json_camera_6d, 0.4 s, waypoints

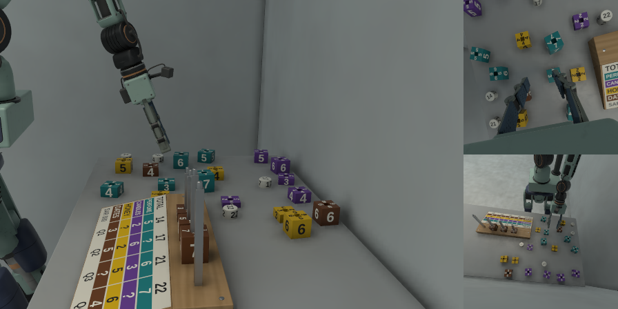R -181 -35 1120, 33 89 33, 18 28 -94, 58. Base. Camera 1197, 4 -96 -27
{"arm": {"position": [-0.181, -0.035, 1.120], "rotation": [0.928, -0.366, 0.067, 0.179, 0.282, -0.943], "gripper": 0.058}, "base": [0.000, 0.000, 0.000]}

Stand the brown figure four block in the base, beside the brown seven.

{"arm": {"position": [-0.240, -0.020, 1.201], "rotation": [0.899, -0.437, 0.042, 0.179, 0.277, -0.944], "gripper": 0.058}, "base": [0.000, 0.000, 0.000]}
